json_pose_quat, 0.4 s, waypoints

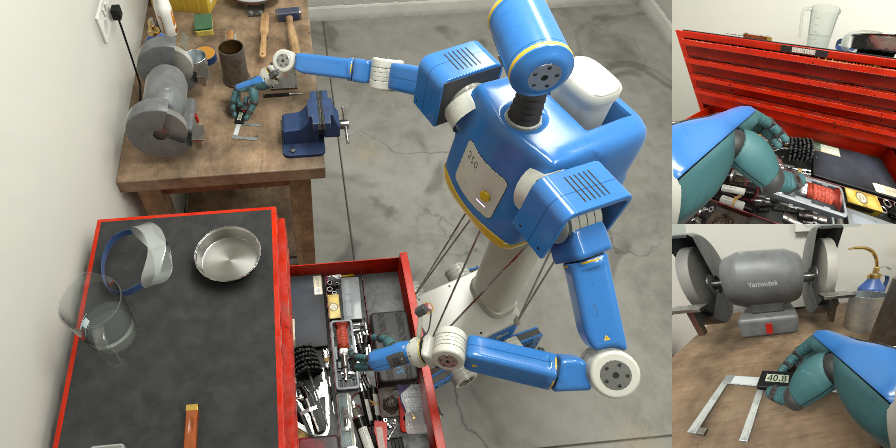R 519 -690 893, 49 50 -71, 71 -70 0, 13, tips 18 27 124, 16 66 125, 6 45 63. L 520 180 892, 16 -72 -68, -98 -21 0, 52, tips 15 -14 124, 21 -80 126, 4 -80 126. Base. Camera 813 651 2140, -25 -53 -81, -90 43 0
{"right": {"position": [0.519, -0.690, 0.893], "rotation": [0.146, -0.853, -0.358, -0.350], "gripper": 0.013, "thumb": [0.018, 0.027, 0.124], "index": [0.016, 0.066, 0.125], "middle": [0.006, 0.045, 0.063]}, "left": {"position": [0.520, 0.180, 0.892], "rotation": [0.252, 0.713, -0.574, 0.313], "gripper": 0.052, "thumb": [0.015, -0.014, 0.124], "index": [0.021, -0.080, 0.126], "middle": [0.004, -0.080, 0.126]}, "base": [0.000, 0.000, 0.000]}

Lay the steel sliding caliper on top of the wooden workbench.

{"right": {"position": [0.519, -0.690, 0.894], "gripper": 0.019, "thumb": [0.018, 0.023, 0.124], "index": [0.016, 0.070, 0.125]}, "left": {"rotation": [0.253, 0.713, -0.574, 0.314], "middle": [0.004, -0.081, 0.126]}}
